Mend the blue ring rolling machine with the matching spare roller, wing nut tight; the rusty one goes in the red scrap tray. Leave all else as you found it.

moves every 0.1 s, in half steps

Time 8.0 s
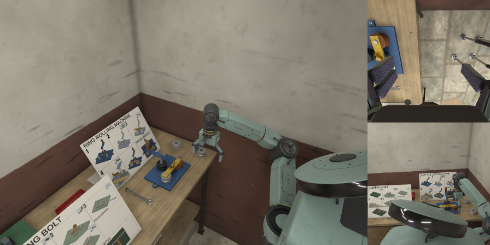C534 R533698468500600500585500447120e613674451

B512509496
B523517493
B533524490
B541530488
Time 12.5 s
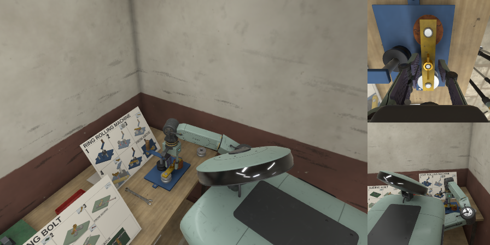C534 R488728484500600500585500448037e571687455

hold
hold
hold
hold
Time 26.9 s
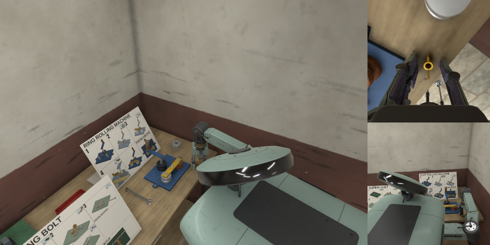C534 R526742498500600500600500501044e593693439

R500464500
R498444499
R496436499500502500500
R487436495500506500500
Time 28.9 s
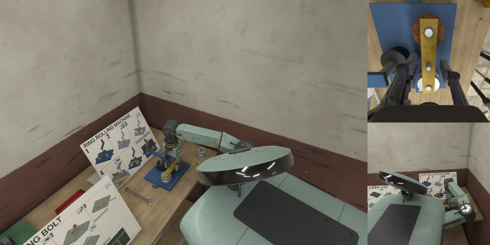C534 R488730484501600500585500448044e572679452

hold
hold
R500500500500500500460
R500500500500500500460
R500500500500500500460
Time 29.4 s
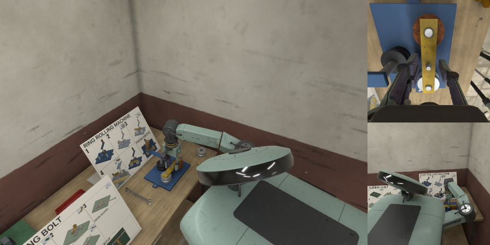C534 R488730484500600500585500448038e572679452

R500500500500500500462
hold
hold
hold
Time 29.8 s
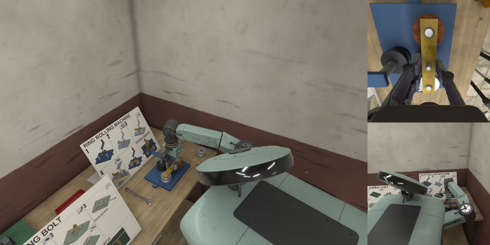C534 R488730484500600500585500448028e572679452

hold
R500488500
R500468500
R509452493
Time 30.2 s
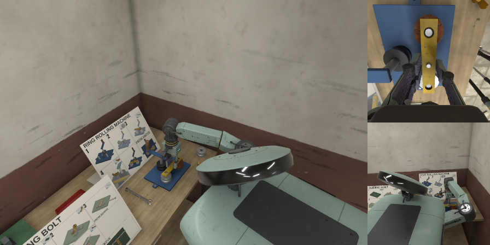C534 R488726484500600500586500448028e571678451

R526448484
R556462468e546502471
R579478454
R587502448
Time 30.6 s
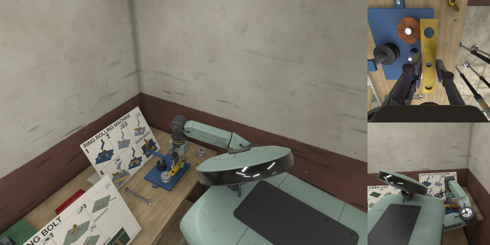C534 R500720477500600501586500448028e580677445

R584520451
R561536464
R533546481
R512550492
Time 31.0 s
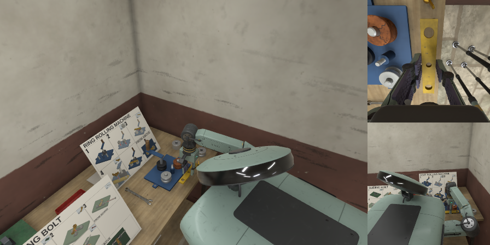C534 R510728471500600500586500448028e592683437

R503548499
R503546499
R500546500
R500542500
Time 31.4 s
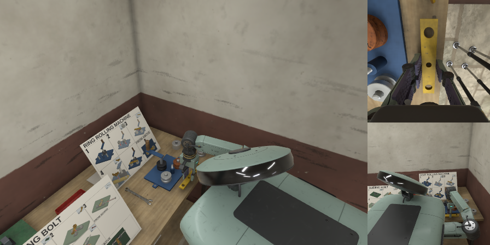C534 R511737471501600500585500448028e593688437

R500538500
R500526500
R500512500
hold
hold
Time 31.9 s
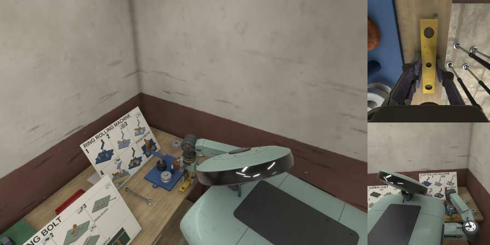C534 R511742471500600500585500448028e594690438

R500502500500500500540
R500500500500500500540
R500500500500500500540
R500500500500500500540
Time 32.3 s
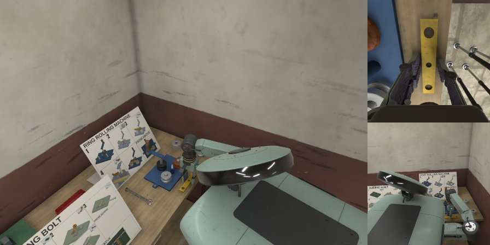C534 R511742471500600500585500448039e594691438

hold
hold
hold
hold
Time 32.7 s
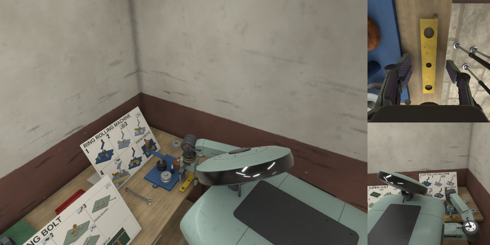C534 R511742471500600500585500448072e594691438

hold
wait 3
R500486500
R500464500
R499442502
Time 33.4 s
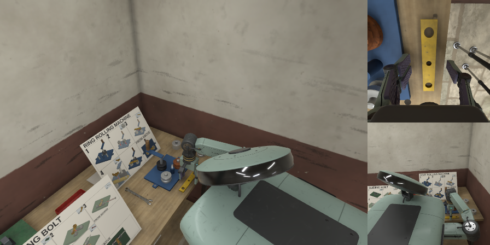C534 R511739471500600500585500448072e594689437

R497434503
R489432517
R479440537e467464517
R465454561
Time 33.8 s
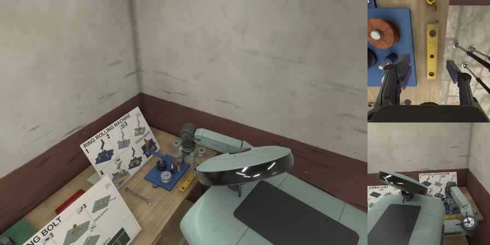C534 R509726475500600500585500448072e590683439

R453476580
R448494589
R450506590
R461520571
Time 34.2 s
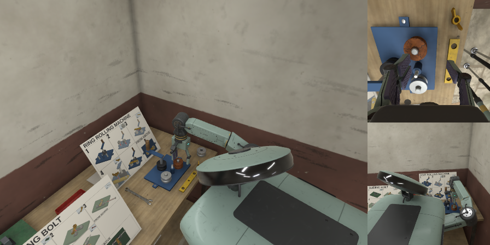C534 R499723491501600499585499448072e576681449

R477540542
R491554518
R498556506
R499552502
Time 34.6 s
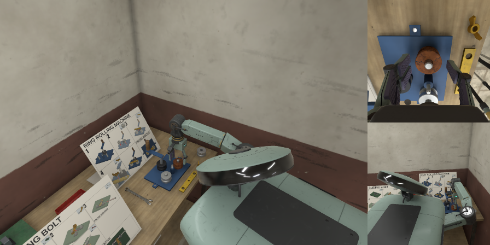C534 R496732497501600499585499448072e573685453

R500544500
R501532498
R500514500
hold
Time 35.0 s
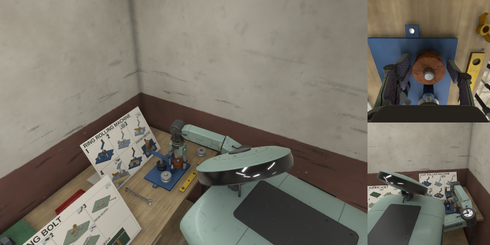C534 R496739497501600500585499448072e574688454

hold
hold
R500500500500500500460
R500500500500500500460
R500500500500500500460
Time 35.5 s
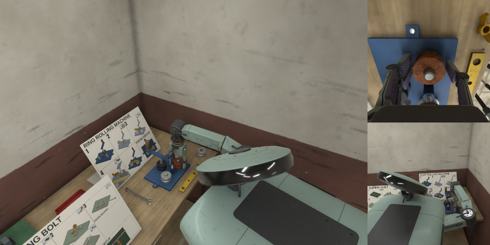C534 R496739497501600500585499448063e574688454

R500500500500500500460
R500500500500500500460
R500500500500500500490
R500500500500500500490
